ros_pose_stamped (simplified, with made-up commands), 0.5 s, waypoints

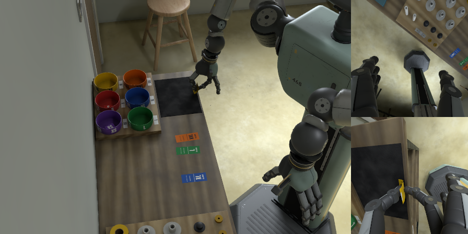R 105 -507 841, 19 -10 -98, -85 49 -21, 0, tips 0 -22 144, 23 83 143, 0 -5 143, -23 78 145. L 448 185 1183, 0 0 -100, 0 -100 0, 126, tips 0 76 145, 23 -74 147, 0 -74 147, -23 -74 147. Base. Camera 1073 473 2172, -43 -51 -74, -76 65 0
right_pose: {position: {x: 0.1053, y: -0.5074, z: 0.8408}, orientation: {x: -0.498, y: 0.860, z: -0.089, w: 0.058}}
right_gripper: {position: 0.0000}
right_thumb: {thumb_x: 0.0000, thumb_y: -0.0218, thumb_z: 0.1442}
right_index: {index_x: 0.0230, index_y: 0.0827, index_z: 0.1434}
right_middle: {middle_x: 0.0000, middle_y: -0.0047, middle_z: 0.1435}
right_ring: {ring_x: -0.0230, ring_y: 0.0776, ring_z: 0.1454}
left_pose: {position: {x: 0.4481, y: 0.1852, z: 1.1830}, orientation: {x: 1.000, y: 0.001, z: -0.002, w: 0.000}}
left_gripper: {position: 0.1261}
left_thumb: {thumb_x: 0.0000, thumb_y: 0.0757, thumb_z: 0.1449}
left_index: {index_x: 0.0230, index_y: -0.0740, index_z: 0.1466}
left_middle: {middle_x: 0.0000, middle_y: -0.0740, middle_z: 0.1466}
left_ring: {ring_x: -0.0230, ring_y: -0.0740, ring_z: 0.1466}
base: {forward: 0.0000, left: 0.0000, turn_left: 0.000}

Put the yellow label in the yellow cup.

right_pose: {position: {x: 0.1366, y: -0.5347, z: 0.8855}, orientation: {x: -0.418, y: 0.903, z: -0.064, w: 0.074}}
right_thumb: {thumb_x: 0.0000, thumb_y: -0.0148, thumb_z: 0.1421}
right_index: {index_x: 0.0230, index_y: 0.0795, index_z: 0.1443}
right_middle: {middle_x: 0.0000, middle_y: -0.0117, middle_z: 0.1395}
right_ring: {ring_x: -0.0230, ring_y: 0.0772, ring_z: 0.1456}
left_pose: {position: {x: 0.4479, y: 0.1854, z: 1.1830}, orientation: {x: 1.000, y: 0.001, z: -0.002, w: 0.001}}
base: {forward: 0.0001, left: 0.0001, turn_left: 0.000}
